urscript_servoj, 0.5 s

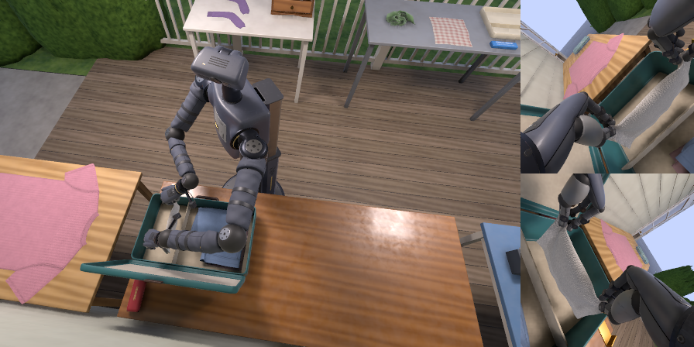R joints 48 -4 -81 93 0 -109 77, 464 91 192, 13 -21 -97, 99 -8 15, 0, tips 15 34 124, 21 48 125, 2 46 125, -13 47 122, -28 49 109. L joints 92 54 -122 94 95 -21 -12, 571 245 192, 6 0 -100, -70 71 -4, 0, tips 16 -37 125, 22 -52 126, 8 -50 126, -13 -47 122, -28 -49 109. Torso joints 801. Base. Camera 293 711 1392, -21 -41 -88, -89 46 0
servoj([0.8359, -0.0696, -1.4202, 1.6160, 0.0011, -1.9026, 1.3512]) # right
rq_move(255) # right
set_thumb([0.015, 0.034, 0.124]) # right
set_index([0.021, 0.048, 0.125]) # right
set_middle([0.002, 0.046, 0.125]) # right
set_ring([-0.013, 0.047, 0.122]) # right
set_little([-0.028, 0.049, 0.109]) # right
servoj([1.6111, 0.9451, -2.1281, 1.6332, 1.6611, -0.3649, -0.2038]) # left
rq_move(255) # left
set_thumb([0.016, -0.037, 0.125]) # left
set_index([0.022, -0.052, 0.126]) # left
set_middle([0.008, -0.050, 0.126]) # left
set_ring([-0.013, -0.047, 0.122]) # left
set_little([-0.028, -0.049, 0.109]) # left
set_torso([0.801])
set_base([0.000, 0.000, 0.0000])

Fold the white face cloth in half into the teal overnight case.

servoj([0.8447, -0.0715, -1.4136, 1.6287, 0.0080, -1.9192, 1.3453]) # right
set_thumb([0.020, 0.067, 0.108]) # right
set_index([0.018, 0.028, 0.115]) # right
set_middle([0.005, 0.037, 0.120]) # right
set_ring([-0.012, 0.047, 0.122]) # right
set_little([-0.028, 0.050, 0.109]) # right
servoj([1.6241, 0.9516, -2.1238, 1.6443, 1.6585, -0.3793, -0.1970]) # left
rq_move(254) # left
set_thumb([0.020, -0.075, 0.105]) # left
set_index([0.018, -0.028, 0.115]) # left
set_middle([0.005, -0.039, 0.119]) # left
set_little([-0.027, -0.049, 0.109]) # left
set_torso([0.748])
set_base([0.000, 0.000, -0.0004])
